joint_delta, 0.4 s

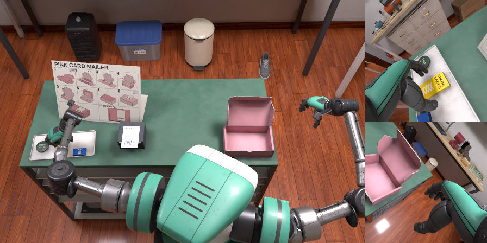R joints 102 68 -79 86 103 -71 -18, 562 -337 1082, -1 0 -100, 81 59 -1, 75, tips 15 1 124, 21 92 126, 4 92 126, -13 93 122, -28 94 108. L joints 28 90 -38 75 57 -80 103, 344 732 882, -1 1 -100, 34 -94 -1, 70, tips 15 -5 124, 24 -90 125, 6 -90 125, -10 -40 67, -21 -39 60. Torso joints 252. Base. Camera -303 -19 2237, 53 14 -83, 21 -98 -2

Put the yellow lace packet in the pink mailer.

R500500500500500500500499t500500500i500500500m500500500r500500500l500500500 L494482495488487513508501t500501500i500501500m500500500r500499499l500500500 B500500500
